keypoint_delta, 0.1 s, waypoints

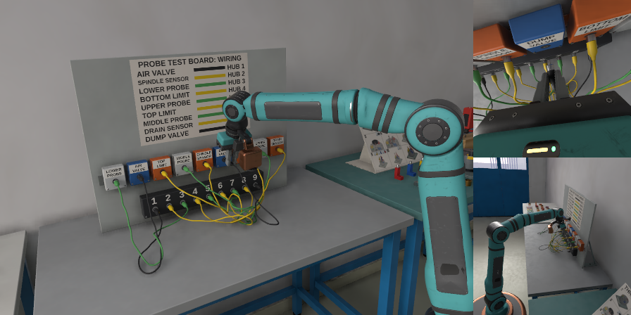R -40 388 1190, -17 93 34, 89 0 45, 13. Base. Camera 582, -2 30 95, 100 5 0

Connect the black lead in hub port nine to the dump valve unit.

R492500516511499505489499493 B500500500
